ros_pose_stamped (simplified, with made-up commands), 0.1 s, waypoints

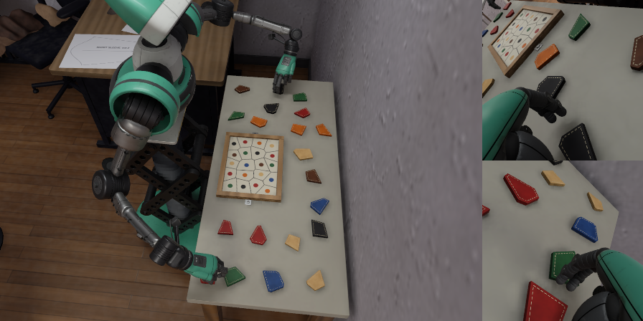R 226 -534 38, 0 -1 -100, 99 11 0, 59, tips 15 10 124, 24 84 126, 6 84 125, -10 40 66, -21 39 59. L 421 368 38, 0 0 -100, 31 95 0, 84, tips 15 3 124, 24 -96 126, 6 -97 125, -10 -40 66, -21 -39 59. Base. Camera 372 -967 1196, -6 60 -79, 100 10 0
right_pose: {position: {x: 0.2261, y: -0.5342, z: 0.0376}, orientation: {x: 0.668, y: 0.744, z: -0.005, w: 0.003}}
right_gripper: {position: 0.0585}
right_thumb: {thumb_x: 0.0151, thumb_y: 0.0102, thumb_z: 0.1243}
right_index: {index_x: 0.0238, index_y: 0.0835, index_z: 0.1256}
right_middle: {middle_x: 0.0060, middle_y: 0.0840, middle_z: 0.1254}
right_ring: {ring_x: -0.0099, ring_y: 0.0398, ring_z: 0.0661}
right_little: {little_x: -0.0213, little_y: 0.0386, little_z: 0.0592}
left_pose: {position: {x: 0.4205, y: 0.3680, z: 0.0378}, orientation: {x: 0.157, y: 0.988, z: -0.001, w: 0.001}}
left_gripper: {position: 0.0838}
left_thumb: {thumb_x: 0.0152, thumb_y: 0.0026, thumb_z: 0.1245}
left_index: {index_x: 0.0239, index_y: -0.0960, index_z: 0.1256}
left_middle: {middle_x: 0.0058, middle_y: -0.0965, middle_z: 0.1253}
left_ring: {ring_x: -0.0097, ring_y: -0.0401, ring_z: 0.0658}
left_little: {little_x: -0.0211, little_y: -0.0393, little_z: 0.0593}
base: {forward: 0.0000, left: 0.0000, turn_left: 0.000}

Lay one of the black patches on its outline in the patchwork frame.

right_pose: {position: {x: 0.2264, y: -0.5343, z: 0.0378}, orientation: {x: 0.668, y: 0.744, z: -0.005, w: 0.003}}
right_gripper: {position: 0.0580}
right_index: {index_x: 0.0238, index_y: 0.0833, index_z: 0.1256}
right_middle: {middle_x: 0.0060, middle_y: 0.0848, middle_z: 0.1253}
right_ring: {ring_x: -0.0093, ring_y: 0.0400, ring_z: 0.0661}
right_little: {little_x: -0.0207, little_y: 0.0395, little_z: 0.0591}
left_pose: {position: {x: 0.4199, y: 0.3749, z: 0.0136}, orientation: {x: 0.156, y: 0.988, z: -0.001, w: 0.001}}
left_gripper: {position: 0.0833}
left_thumb: {thumb_x: 0.0152, thumb_y: 0.0021, thumb_z: 0.1243}
left_middle: {middle_x: 0.0059, middle_y: -0.0965, middle_z: 0.1253}
left_ring: {ring_x: -0.0098, ring_y: -0.0404, ring_z: 0.0665}
left_little: {little_x: -0.0208, little_y: -0.0393, little_z: 0.0593}
base: {forward: 0.0006, left: -0.0006, turn_left: 0.000}
